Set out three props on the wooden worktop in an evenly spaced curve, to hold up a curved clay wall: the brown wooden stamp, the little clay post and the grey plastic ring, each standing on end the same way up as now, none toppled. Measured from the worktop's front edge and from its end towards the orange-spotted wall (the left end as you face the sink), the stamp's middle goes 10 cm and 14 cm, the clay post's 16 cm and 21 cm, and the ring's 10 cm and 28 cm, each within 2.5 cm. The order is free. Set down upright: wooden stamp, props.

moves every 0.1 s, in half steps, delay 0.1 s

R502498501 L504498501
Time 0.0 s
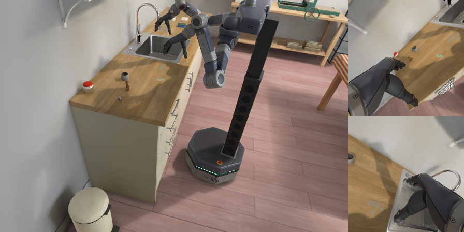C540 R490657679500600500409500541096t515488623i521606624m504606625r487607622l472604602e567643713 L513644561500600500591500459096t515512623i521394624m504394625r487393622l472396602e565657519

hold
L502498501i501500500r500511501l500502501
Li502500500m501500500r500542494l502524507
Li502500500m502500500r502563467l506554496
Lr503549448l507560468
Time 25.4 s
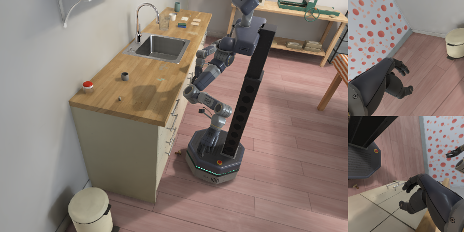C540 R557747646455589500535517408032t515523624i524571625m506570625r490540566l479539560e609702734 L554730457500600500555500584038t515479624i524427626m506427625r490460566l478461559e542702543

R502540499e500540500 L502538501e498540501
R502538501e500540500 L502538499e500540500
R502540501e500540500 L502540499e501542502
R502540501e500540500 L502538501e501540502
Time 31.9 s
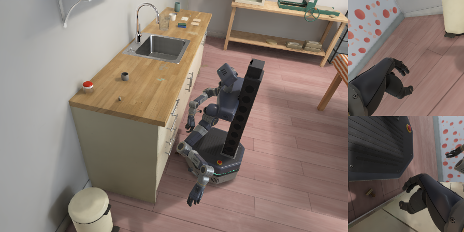C540 R557868647455589500535517408032t515523624i524571625m506570625r490540566l479539560e608823734 L555851457500600500554500584038t515479624i524427626m506427625r490460566l478461559e542823542

hold
hold
hold
hold
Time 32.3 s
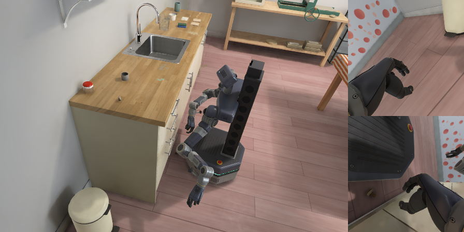C540 R557868646455589500535517408032t515523624i524571625m506570625r490540566l479539560e608823734 L555851456500600500554500584038t515479624i524427626m506427625r490460566l478461559e542823542

L501500502
R496504501
R490514501
R479528498
R468542499498498501500
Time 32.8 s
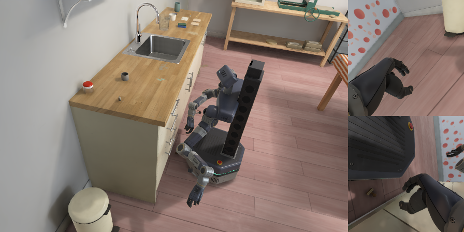C540 R554872646455589500535517408032t515523624i524571625m506570625r490540566l479539560e607824733 L555851457500600500554500584038t515479624i524427626m506427625r490460566l478461559e542823542

R460550499
R460554499
R464556498
R468558499
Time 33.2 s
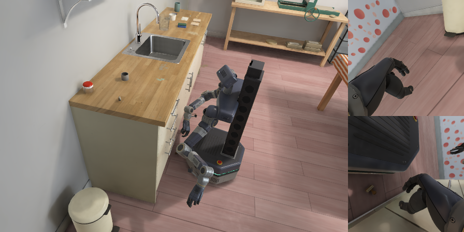C540 R545884646455589499536517408032t515523624i524571625m506570625r490540566l479539560e604827729 L555851457500600500554500584038t515479624i524427626m506427625r490460566l478461559e542823542

R475562499
R482564501
R489566499
R496566499
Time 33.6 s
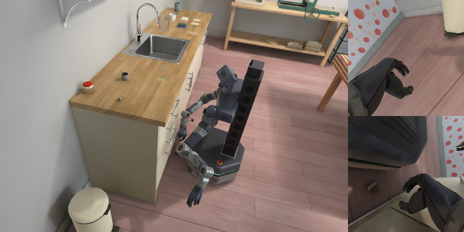C540 R541898646455589499536517408032t515523624i524571625m506570625r490540566l479539560e603832723 L555851457500600500554500584038t515479624i524427626m506427625r490460566l478461559e542823542

R500566500e501516481
R500568500
R500568500
R500566500
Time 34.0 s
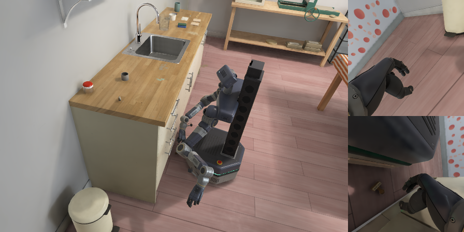C540 R541912646455589499536517408032t515523624i524571625m506570625r490540566l479539560e603835720 L555851457500600500554500584038t515479624i524427626m506427625r490460566l478461559e542823542

R500566500
R500568500
R500566500
R500564500
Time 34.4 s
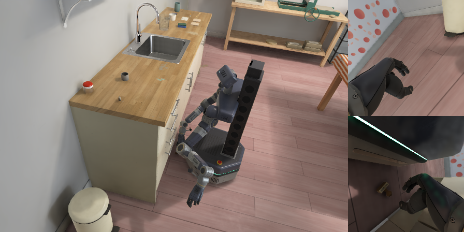C540 R541927646455589499536517408032t515523624i524571625m506570625r490540566l479539560e604840713 L555851457500600500554500584038t515479624i524427626m506427625r490460566l478461559e542823542

R500556500
R502542499
R500524500501500502500
hold
